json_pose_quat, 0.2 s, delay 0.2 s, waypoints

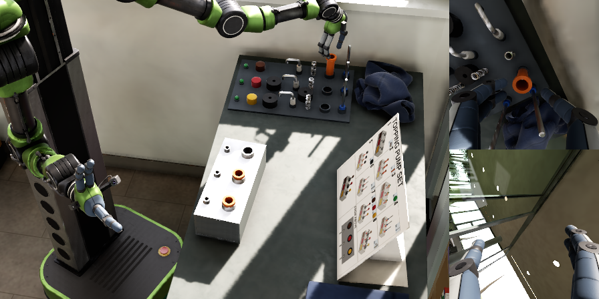R 491 -373 509, 68 -24 69, -65 24 72, 126, tips 0 -75 146, 12 74 147, -12 74 147. L 479 815 128, 0 0 -100, 23 97 0, 54, tips 0 36 146, 12 -35 147, -12 -35 147. Base. Camera 1223 -959 1551, -40 58 -71, 84 55 -3
{"right": {"position": [0.491, -0.373, 0.509], "rotation": [0.754, 0.319, 0.226, 0.528], "gripper": 0.126, "thumb": [0.000, -0.075, 0.146], "index": [0.012, 0.074, 0.147], "middle": [-0.012, 0.074, 0.147]}, "left": {"position": [0.479, 0.815, 0.128], "rotation": [0.002, 0.115, 0.993, 0.001], "gripper": 0.054, "thumb": [0.000, 0.036, 0.146], "index": [0.012, -0.035, 0.147], "middle": [-0.012, -0.035, 0.147]}, "base": [0.000, 0.000, 0.000]}

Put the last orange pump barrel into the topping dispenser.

{"right": {"rotation": [0.753, 0.320, 0.227, 0.529]}, "left": {"position": [0.479, 0.815, 0.122], "gripper": 0.046, "thumb": [0.000, 0.031, 0.146], "index": [0.012, -0.030, 0.147], "middle": [-0.012, -0.031, 0.147]}, "base": [-0.001, 0.000, 0.000]}
